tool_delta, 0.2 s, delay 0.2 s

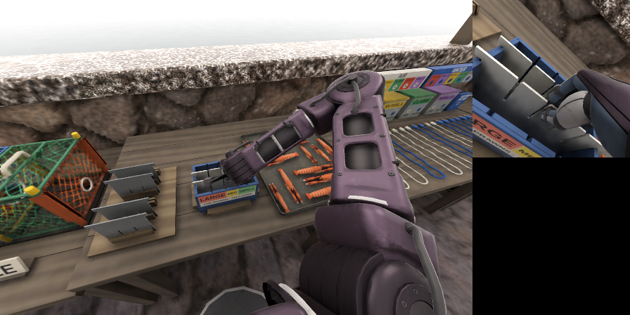R -35 437 346, -4 100 5, -24 -6 97, 0, tips 13 35 104, 19 44 105, 5 45 105, -9 36 47, -19 35 43. Base. Head -31 44. Camera 528, 0 69 72, 100 0 0

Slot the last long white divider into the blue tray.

R500500500500500500510t500492500i501508500m501508500r500500502l500500502 B500500500
